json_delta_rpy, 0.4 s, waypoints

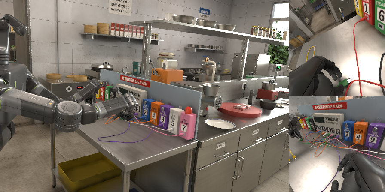R 577 18 133, -48 47 -74, 71 71 -1, 14, tips 17 27 106, 17 67 108, 6 43 74, -10 40 66, -22 39 59. L 452 611 35, 15 3 -99, 57 -82 7, 17, tips 15 -30 124, 24 -62 125, 7 -62 125, -10 -41 65, -22 -39 59. Base. Camera 417 -1169 526, 24 95 -21, 97 -23 6

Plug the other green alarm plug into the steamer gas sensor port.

{"right": {"position": {"x": -0.8, "y": -0.1, "z": 0.2}, "rotation": {"roll": 0.0, "pitch": -0.1, "yaw": 0.0}, "thumb": {"thumb_x": -0.1, "thumb_y": -0.2, "thumb_z": 0.0}, "index": {"index_x": 0.0, "index_y": 0.0, "index_z": -0.1}, "middle": {"middle_x": 0.0, "middle_y": 0.0, "middle_z": 0.1}, "ring": {"ring_x": -0.1, "ring_y": -0.5, "ring_z": -0.7}, "little": {"little_x": 0.3, "little_y": 0.0, "little_z": 0.1}}, "left": {"position": {"x": -0.1, "y": 0.5, "z": -22.1}, "rotation": {"roll": -0.1, "pitch": 0.0, "yaw": 0.0}, "grip": 0.19, "thumb": {"thumb_x": -0.5, "thumb_y": 0.6, "thumb_z": 0.6}, "index": {"index_x": -0.7, "index_y": -1.2, "index_z": 0.2}, "middle": {"middle_x": 0.0, "middle_y": -0.4, "middle_z": 0.8}, "ring": {"ring_x": 0.0, "ring_y": 0.0, "ring_z": 1.2}, "little": {"little_x": 1.0, "little_y": 0.0, "little_z": 0.2}}, "base": {"forward": 0.1, "left": 0.0, "turn_left": 0.0}}
